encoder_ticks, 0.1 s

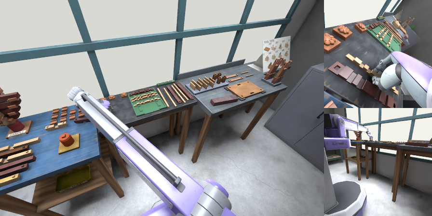R joints -25 93 298 -35 -106 108, 773 216 840, 0 1 -100, 2 -100 -1, 7, tips 15 36 121, 23 58 122, 7 58 123, -8 30 73, -16 31 64. Torso joints 502. Base. Camera 32 138 1487, 67 -30 -68, -41 -91 0
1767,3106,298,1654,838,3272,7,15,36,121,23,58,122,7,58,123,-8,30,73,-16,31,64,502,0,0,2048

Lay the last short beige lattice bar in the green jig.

1767,3107,298,1654,837,3271,0,16,46,117,23,53,120,6,52,121,-8,29,69,-16,30,60,502,0,0,2048
